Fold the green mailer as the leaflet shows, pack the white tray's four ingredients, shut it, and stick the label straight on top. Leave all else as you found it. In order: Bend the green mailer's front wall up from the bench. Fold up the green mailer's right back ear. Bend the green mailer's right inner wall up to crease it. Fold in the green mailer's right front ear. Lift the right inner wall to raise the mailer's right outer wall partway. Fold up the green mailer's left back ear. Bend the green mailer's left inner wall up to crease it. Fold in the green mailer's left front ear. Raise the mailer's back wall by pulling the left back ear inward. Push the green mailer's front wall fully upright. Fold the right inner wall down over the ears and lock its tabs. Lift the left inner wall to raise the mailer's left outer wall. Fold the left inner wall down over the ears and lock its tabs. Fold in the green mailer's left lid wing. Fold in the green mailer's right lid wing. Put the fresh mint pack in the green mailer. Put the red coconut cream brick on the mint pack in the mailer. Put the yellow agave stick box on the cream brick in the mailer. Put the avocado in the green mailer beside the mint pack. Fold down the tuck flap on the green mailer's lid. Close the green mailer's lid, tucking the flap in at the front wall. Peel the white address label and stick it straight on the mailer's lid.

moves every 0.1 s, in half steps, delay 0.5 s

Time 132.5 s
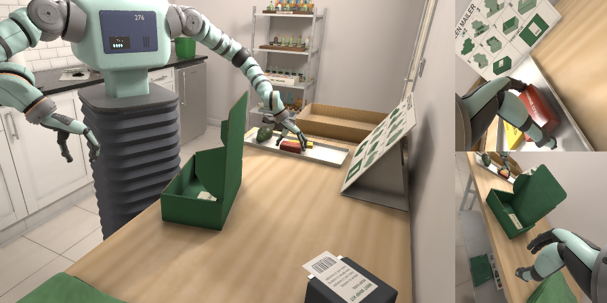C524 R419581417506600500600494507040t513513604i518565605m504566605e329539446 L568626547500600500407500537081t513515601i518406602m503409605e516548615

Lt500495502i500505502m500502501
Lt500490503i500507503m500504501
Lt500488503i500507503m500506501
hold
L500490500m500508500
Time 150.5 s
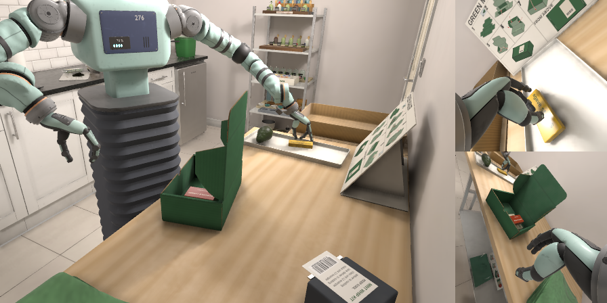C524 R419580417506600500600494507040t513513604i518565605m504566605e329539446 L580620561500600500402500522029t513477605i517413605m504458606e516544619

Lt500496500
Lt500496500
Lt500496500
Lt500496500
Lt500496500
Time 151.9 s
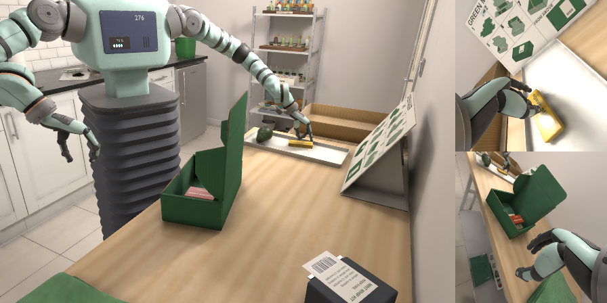C524 R419580417506600500600494507040t513513604i518565605m504566605e329539446 L580620561500600500402500522014t513464604i517416606m504459605e516544619

Li501503500
Lt500505500i500515501m500492500
Lt500516500i500518500m500484500
Lt500521500i500509500m500482500
Lt500523500i500495499m500482500
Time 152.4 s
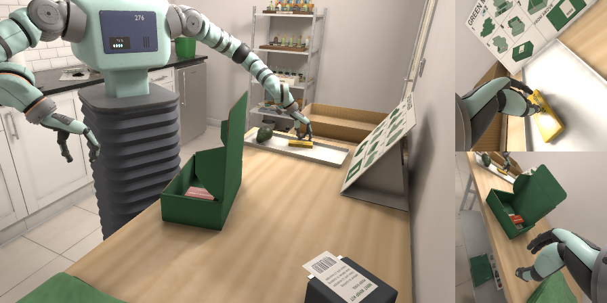C524 R419580417506600500600494507040t513513604i518565605m504566605e329539446 L580620561500600500402500522011t513464605i518423606m504458606e516544619

Lt500521499i500486499m500482500
Lt500520499i500483499m500479499
Lt500519499i500483499m500478499
Lt500518497i500483497m500479498
Lt500518494i500483494m500481495
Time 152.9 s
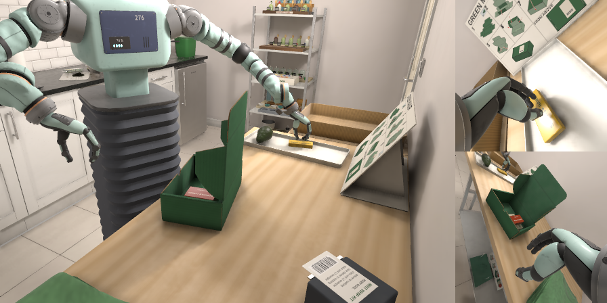C524 R419580417506600500600494507040t513513604i518565605m504566605e329539446 L580620561500600500402500522027t513480605i518437606m504442606e516544619

Lt499515492i500485492m500485493
Lt497510494
Lt498505497m500495497
Lt501502499
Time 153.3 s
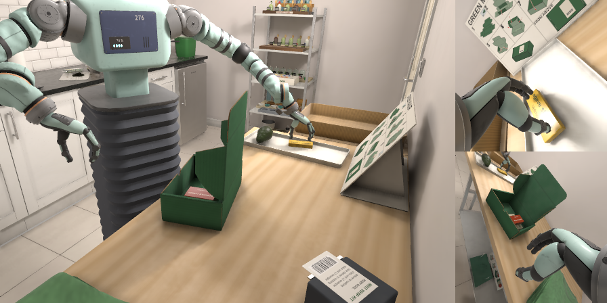C524 R419580417506600500600494507040t513513604i518565605m504566605e329539446 L580620561500600500402500522075t513505605i518417605m504417605e516544619

hold
hold
L498496501
L498494501
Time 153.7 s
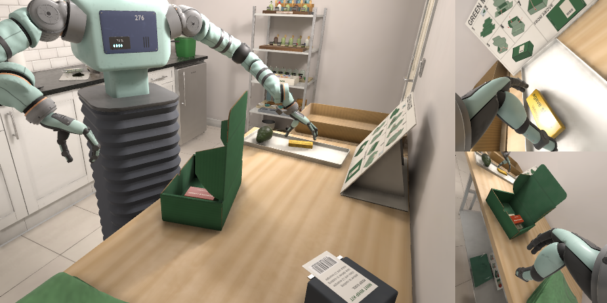C524 R419580417506600500600494507040t513513604i518565605m504566605e329539446 L580620561500600500402500522081t511521597i518400597m503400599e516544619

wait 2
L498496501
hold
L498494501
hold
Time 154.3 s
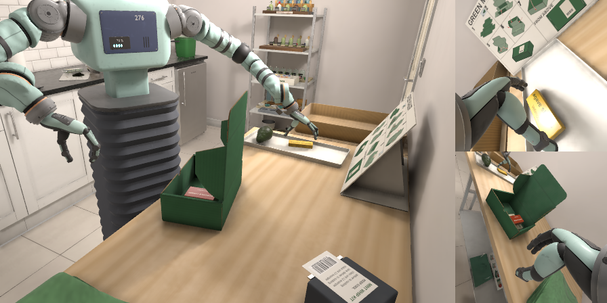C524 R419580417506600500600494507040t513513604i518565605m504566605e329539446 L580620561500600500402500522081t513522597i518399597m503399598e516544619

hold
L498496501
L498494501
hold
L500496503
L500496503
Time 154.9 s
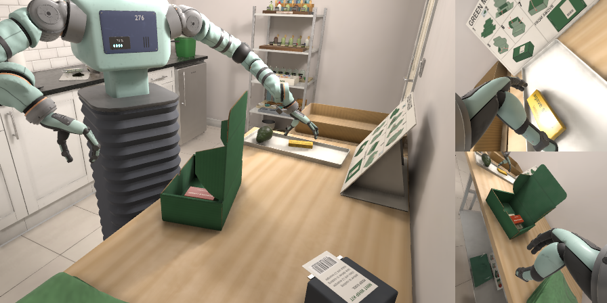C524 R419580417506600500600494507040t513513604i518565605m504566605e329539446 L580620561500600500402500522081t513522597i518399597m503399598e516543619

hold
hold
L498512501
L500528503
L500532503
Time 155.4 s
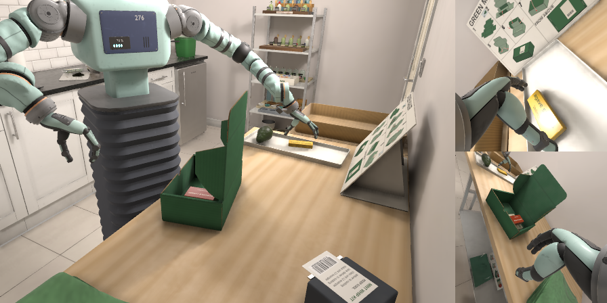C524 R419580417506600500600494507040t513513604i518565605m504566605e329539446 L580619561500600500402500522081t513522597i518399597m503399598e516543619

L498528501
L498516501
hold
hold
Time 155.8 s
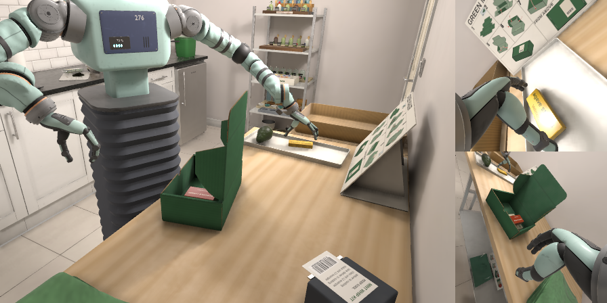C524 R419580417506600500600494507040t513513604i518565605m504566605e329539446 L580623561500600500402500521081t513522597i518399597m503399598e515545618

hold
Lt500496503i500504503m500505504
Lt500495503m500505503
Li500504503m500506503
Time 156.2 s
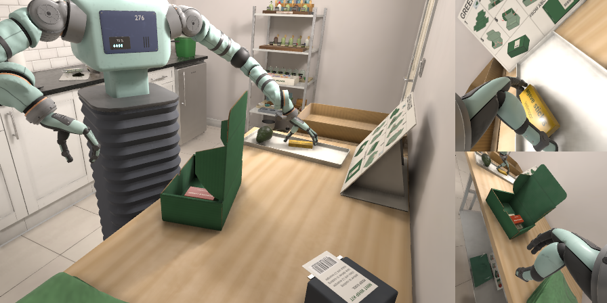C524 R419580417506600500600494507040t513513604i518565605m504566605e329539446 L580627562500600500402500522081t513522597i518399597m503399598e515548616

Lt500497501i500505503m500506503
Li500506503m500505503
Li500506504m500505503
Lt500501499i500501500m500500499
Lt500495502i500503501m500501499
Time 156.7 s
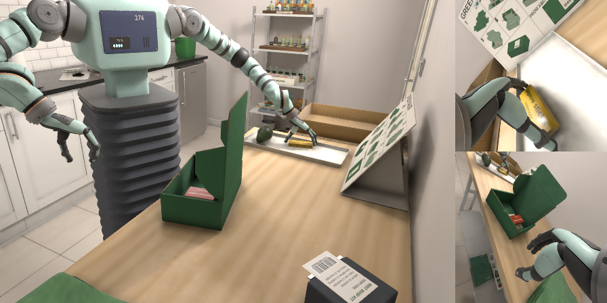C524 R419580417506600500600494507040t513513604i518565605m504566605e329539446 L580627562500600500402500522081t513518599i518403599m503403601e515548616

Lt500490503i500505501m500502499
Lt500490504i500506502
L498496501t500490503i500508503m500505502
Li500509503m500506502
